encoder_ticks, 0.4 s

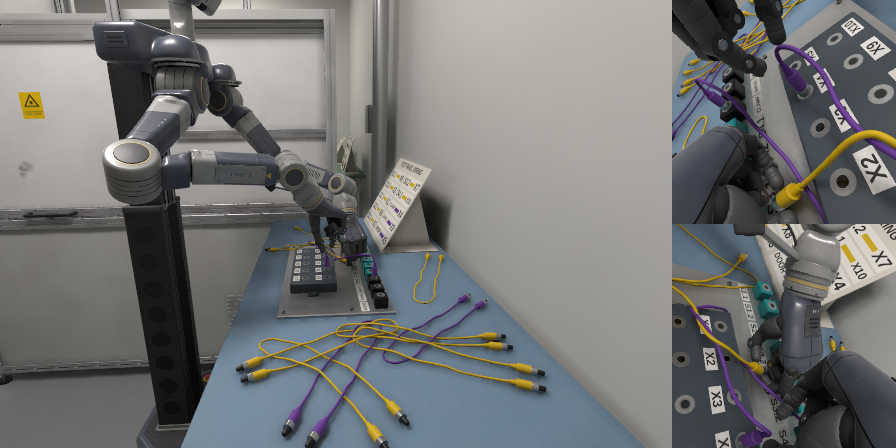R joints 90 57 -106 104 73 -49 -37, 416 -256 104, 6 -1 -100, 67 74 3, 10, tips 15 30 125, 15 65 125, 6 43 74, -10 40 66, -21 39 59. L joints -14 44 -51 46 59 -50 -45, 473 -167 14, 0 0 -100, -15 99 0, 10, tips 17 -29 107, 17 -65 108, 7 -43 74, -10 -40 66, -21 -39 59. Torso joints 725. Base. Camera 395 -1159 405, 5 96 -26, 100 -5 -1
3074,2697,838,3230,2880,1487,1631,10,15,30,125,15,65,125,6,43,74,-10,40,66,-21,39,59,1892,2553,1468,2567,2720,1477,1538,10,17,-29,107,17,-65,108,7,-43,74,-10,-40,66,-21,-39,59,725,0,0,2048

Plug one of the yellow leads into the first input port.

3074,2697,838,3230,2880,1487,1631,9,15,30,125,14,65,125,6,43,74,-10,40,65,-21,39,59,1894,2546,1470,2562,2722,1484,1526,10,17,-29,107,17,-65,108,7,-43,74,-10,-40,67,-21,-40,59,725,0,0,2048
